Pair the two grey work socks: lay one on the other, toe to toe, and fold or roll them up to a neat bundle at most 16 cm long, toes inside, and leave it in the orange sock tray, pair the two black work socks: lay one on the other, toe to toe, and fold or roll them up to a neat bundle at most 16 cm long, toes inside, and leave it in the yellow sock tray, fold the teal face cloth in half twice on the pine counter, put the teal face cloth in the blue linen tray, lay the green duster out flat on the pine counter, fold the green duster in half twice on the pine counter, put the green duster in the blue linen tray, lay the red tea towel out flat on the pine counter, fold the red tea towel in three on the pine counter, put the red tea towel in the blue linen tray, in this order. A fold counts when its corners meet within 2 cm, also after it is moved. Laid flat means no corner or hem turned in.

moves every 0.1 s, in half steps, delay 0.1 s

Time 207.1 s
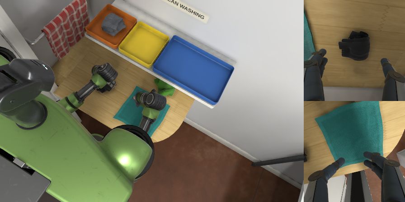C569 R523785350500600500575500434045t500468646i512530647m488530647e505762264 L465794394505599516413497549126t500575645i512426646m488426647e413762324

L496538512490500502500
L496544512489500504500
L497546510487500503500
L498550509487500503500
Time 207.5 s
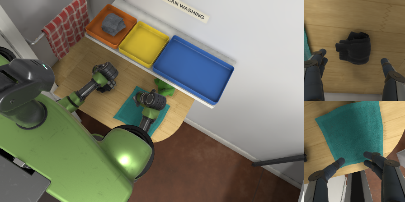C569 R523785350500600500575500434045t500468646i512530647m488530647e505762264 L465800395504599510413498549126t500575645i512426646m488426647e414761325

L499550504489500504500
L499550502490500502500
L499550502492500504500
L498550499
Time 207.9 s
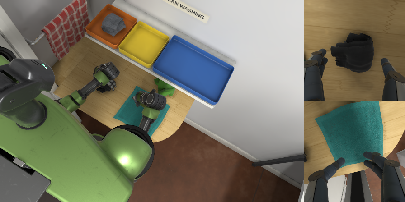C569 R523785350500600500575500434045t500468646i512530647m488530647e505762264 L465808396502600504413499549126t500575645i512426646m488426647e416761327

L498548499495500503500
L500542497
L498534499496500502500
L498526499
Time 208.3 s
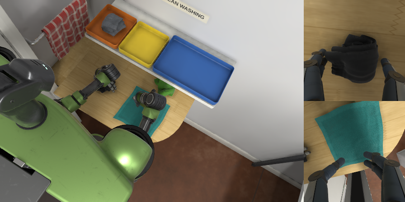C569 R523785350500600500575500434045t500468646i512530647m488530647e505762264 L465816396500600501413499549126t500575645i512426646m488426647e417761328

hold
hold
hold
Lt500498500i500501500m500501500
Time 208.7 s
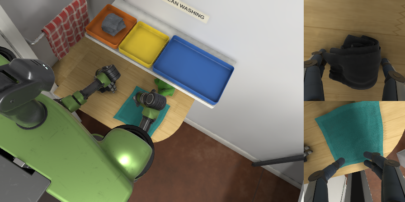C569 R523785350500600500575500434045t500468646i512530647m488530647e505762264 L465818396500600500413500549126t500575645i512426646m488426647e417761328

Lt500495502i500505502m500504502
Lt500497500i500504500m500503500
Lt500494502i500505502m500504502
Lt500484504i500512503m500512503
Lt500499500i500501500m500501500
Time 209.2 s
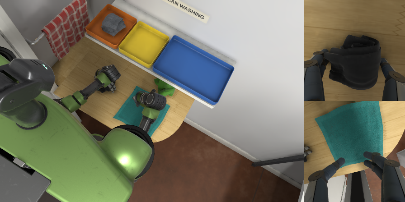C569 R523785350500600500575500434045t500468646i512530647m488530647e505762264 L465818396500600500413500549116t500566648i512433648m488432649e417761328

Lt500491502i500508502m500507502
Lt500485502i500512502m500511502
Lt500480502i500516502m500515502
Lt500475500i500520501m500520501
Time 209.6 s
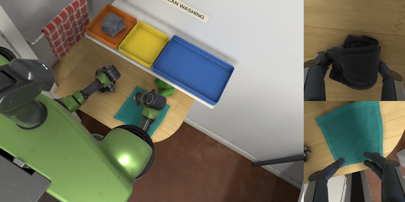C569 R523785350500600500575500434045t500468646i512530647m488530647e505762264 L465818396500600500413500549092t500552650i512444650m488443651e417761328

Lt500482499
Lt500487498i500511499m500512499
Lt500497497i500506498m500506498
L498504499t500502498i500502498m500503498
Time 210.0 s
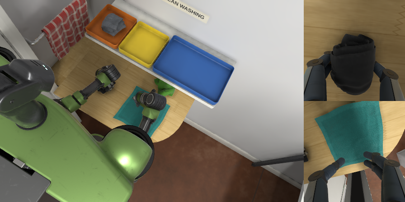C569 R523785349500600500575500434045t500468646i512530647m488530647e505762264 L465817396500600500413500549062t500535649i512457650m488455650e417761328

Lt500513499i500492499m500493499
Lt500523499i500483498m500485498
Lt500523498i500481498m500483498
Li500485498m500485497
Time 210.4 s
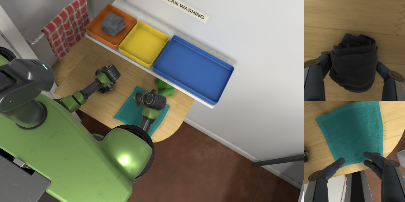C569 R523785350500600500575500434045t500468646i512530647m488530647e505762264 L465818396500600500413500549094t500556647i512445648m488444648e417761328

Li500493499m500493499
Lm500498499
Lm500501500
Lt500498500i500501500m500502500
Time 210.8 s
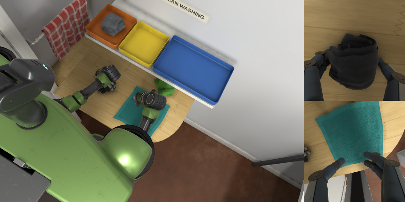C569 R523785350500600500575500434045t500468646i512530647m488530647e505762264 L465818396500600500413500549107t500562645i512438647m488438646e417761328

Lt500490501i500507501m500507501
Lt500497500i500502500m500503500
Lt500491501i500507501m500509501
Lt500500499i500499500m500501500
Lt500495500i500503500m500504500
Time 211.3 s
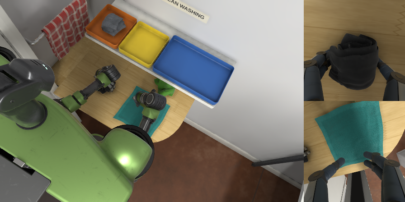C569 R523785350500600500575500434045t500468646i512530647m488530647e505762264 L465818396500600500413500549093t500554646i512443647m488445647e417761328

Lt500501499i500501499m500501499
Li500502499
Lt500499500i500503500m500502500
Lt500493500i500504500m500505500
Lt500482500i500512501m500513501
Lt500476498i500517500m500518500
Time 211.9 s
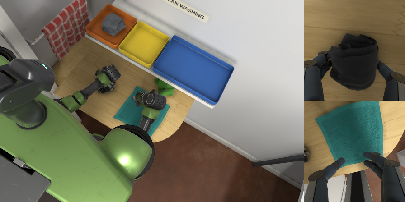C569 R523785350500600500575500434045t500468646i512530647m488530647e505762264 L465818396500600500413500549079t500547646i512450647m488452647e417761328

Li500515499m500516499
Lt500488498i500512498m500513498
Lt500496499i500506499m500506499
Lt500506501i500498500m500497500
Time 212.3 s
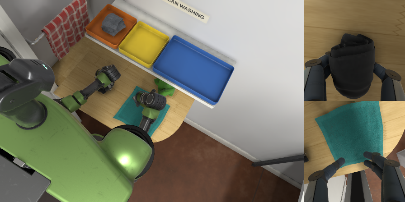C569 R523785350500600500575500434045t500468646i512530647m488530647e505762264 L465818396500600500413500549045t500528644i512465646m488468646e417761328

Lt500516502i500490501m500488501
Lt500518502i500488501m500487501
hold
Lt500506500m500495500
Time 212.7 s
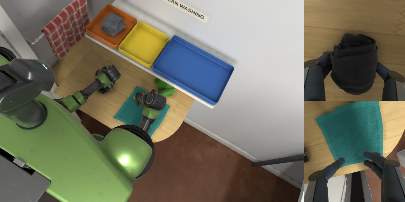C569 R523785350500600500575500434045t500468646i512530647m488530647e505762264 L465818396500600500413500549071t500544646i512456647m488457647e417761328

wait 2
Lt500497500i500502500m500503500
Lt500488499i500509499m500510499
Lt500479498i500516499m500516499
Lt500479496i500516498m500517498
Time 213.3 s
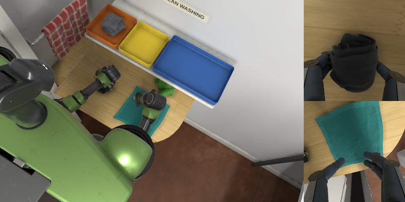C569 R523785350500600500575500434045t500468646i512530647m488530647e505762264 L465818396500600500413500549065t500541645i512459646m488459646e417761328

Lt500486498i500513499m500513499
Li500509499m500509499
Lt500499501i500504500m500504500
Lt500506502i500497501m500497501
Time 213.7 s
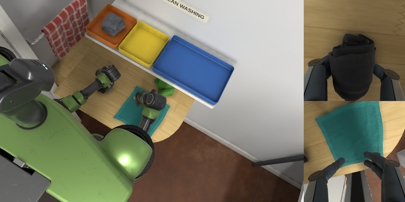C569 R523785350500600500575500434045t500468646i512530647m488530647e505762264 L465818396500600500413500549034t500524643i512473645m488474645e417761328

Lt500513502i500490501m500489501
Lt500514501i500489501m500488501
Lt500511501m500491501
Lt500505500
